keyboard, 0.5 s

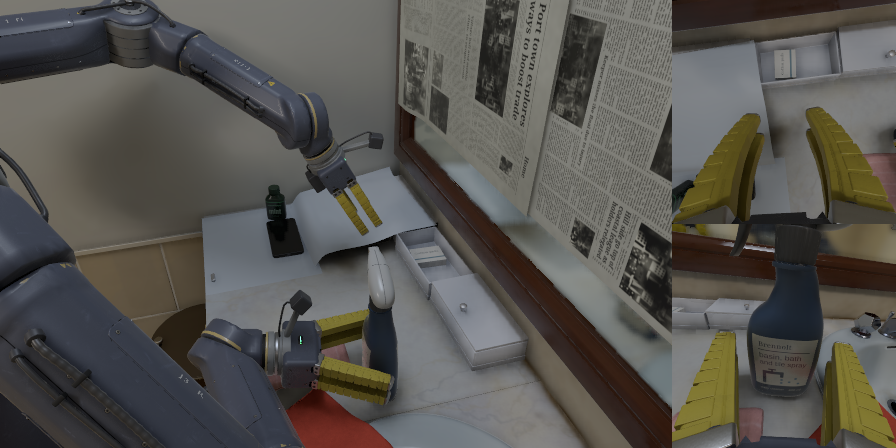R 49 581 533, 98 15 10, 11 0 -99, 107. L 36 514 826, 46 88 11, 24 0 -97, 56. Camera 647, -2 54 84, 100 4 0

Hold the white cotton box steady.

R> a22 r4 s3 L> x1
